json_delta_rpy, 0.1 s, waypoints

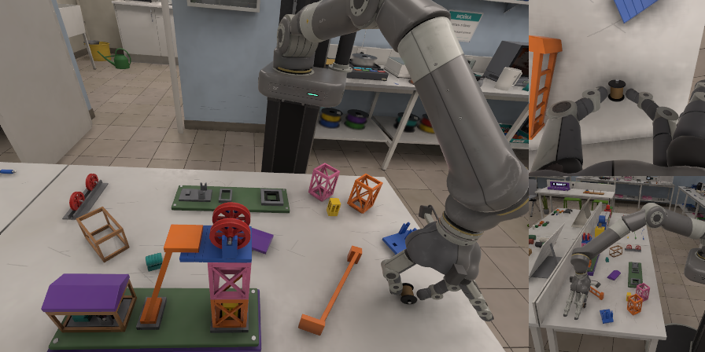R 636 407 36, 0 0 -100, -10 99 0, 31, tips 0 -28 176, 30 125 157, 0 26 178, -30 125 157. Camera 1021 162 521, -79 -19 -59, -29 95 8

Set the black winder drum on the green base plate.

{"arm": {"position": {"x": 0.1, "y": 0.2, "z": -8.2}, "rotation": {"roll": 0.1, "pitch": 0.0, "yaw": -0.7}, "grip": 0.14, "thumb": {"thumb_x": 0.0, "thumb_y": 6.0, "thumb_z": 0.0}, "index": {"index_x": 0.0, "index_y": -0.5, "index_z": -0.2}, "middle": {"middle_x": 0.0, "middle_y": -5.0, "middle_z": 0.0}, "ring": {"ring_x": 0.0, "ring_y": -0.5, "ring_z": -0.2}}}
